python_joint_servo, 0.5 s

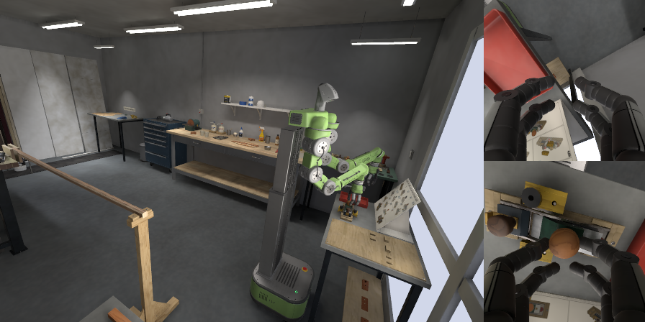R joints -52 2 40 72 119 149 65, 353 150 71, 0 0 -100, -28 96 0, 33, tips 18 -24 147, 18 25 146, -18 14 144, -18 -14 144. L joints 38 2 56 59 107 162 -53, 441 476 135, 0 0 -100, 54 84 -1, 26, tips 18 21 146, 18 -21 147, -18 -21 147, -18 21 147. Torso joints 805. Base. Camera 278 -1432 766, -44 84 -32, 87 49 8
right.servo_j([-0.905, 0.033, 0.690, 1.256, 2.077, 2.601, 1.132])
right.gripper.move(0.033)
right.move_thumb(0.018, -0.024, 0.147)
right.move_index(0.018, 0.025, 0.146)
right.move_middle(-0.018, 0.014, 0.144)
right.move_ring(-0.018, -0.014, 0.144)
left.servo_j([0.656, 0.029, 0.985, 1.037, 1.871, 2.835, -0.932])
left.gripper.move(0.026)
left.move_thumb(0.018, 0.021, 0.146)
left.move_index(0.018, -0.021, 0.147)
left.move_middle(-0.018, -0.021, 0.147)
left.move_ring(-0.018, 0.021, 0.147)
torso.move(0.805)
base.move(0.000, 0.000, 0.000)

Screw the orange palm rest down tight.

right.servo_j([-0.891, 0.065, 0.508, 1.470, 1.918, 2.780, 2.102])
right.gripper.move(0.018)
right.move_thumb(0.019, -0.017, 0.145)
right.move_index(0.018, 0.014, 0.143)
